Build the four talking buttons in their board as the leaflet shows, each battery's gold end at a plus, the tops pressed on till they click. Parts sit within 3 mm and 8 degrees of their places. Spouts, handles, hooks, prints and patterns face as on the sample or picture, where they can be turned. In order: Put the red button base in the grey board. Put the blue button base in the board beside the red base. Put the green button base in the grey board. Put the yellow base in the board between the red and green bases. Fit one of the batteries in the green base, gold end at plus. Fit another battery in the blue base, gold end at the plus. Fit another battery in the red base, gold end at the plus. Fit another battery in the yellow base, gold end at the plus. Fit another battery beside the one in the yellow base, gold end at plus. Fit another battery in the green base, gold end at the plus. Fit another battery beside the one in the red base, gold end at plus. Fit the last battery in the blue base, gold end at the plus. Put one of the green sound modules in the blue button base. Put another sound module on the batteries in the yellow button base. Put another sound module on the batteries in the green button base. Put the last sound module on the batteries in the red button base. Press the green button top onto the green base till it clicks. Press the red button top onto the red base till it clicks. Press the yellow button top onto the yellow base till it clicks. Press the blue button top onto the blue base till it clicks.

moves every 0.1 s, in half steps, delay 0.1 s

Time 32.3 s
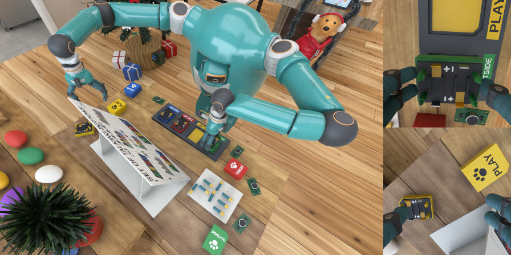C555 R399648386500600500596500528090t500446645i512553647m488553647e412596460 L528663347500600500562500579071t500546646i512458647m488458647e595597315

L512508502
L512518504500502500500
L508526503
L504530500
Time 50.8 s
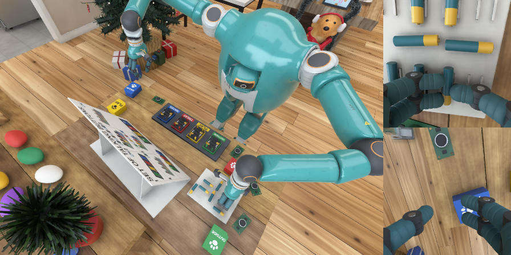C555 R446648433500600500428500430032t500475645i512524647m488525647e463582505 L539678294494600492561510579005t500511629i512490631m488490631e617604299

L500494500
L499486503
L495472515498500501500
L493462535
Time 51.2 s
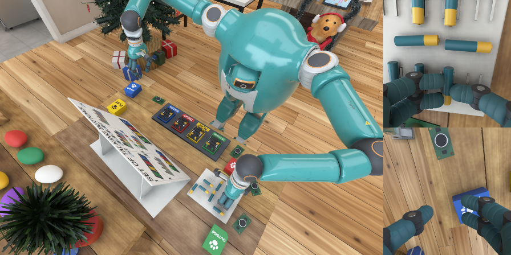C555 R446648433500600500428500430032t500475645i512524647m488525647e463582505 L539676295494600492561510579005t500512630i512490631m488490631e617603299

L487452568496500500500t500495497i500505498m500505498
L480446597495500498500e470474500
L477450611495500498500
L477460611495500498500
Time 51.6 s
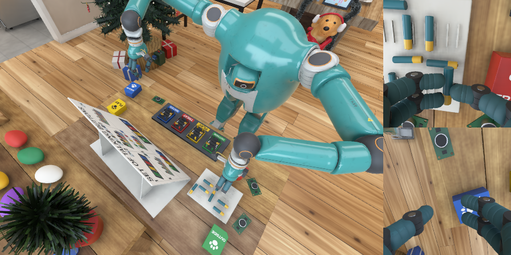C555 R446648433500600500428500430032t500475645i512524647m488525647e463582505 L537665311494599488561513578004t500512630i512490631m488490631e611598299

L480478613495500498500
L480492613
L480500613497498499500
L480502608495498498500
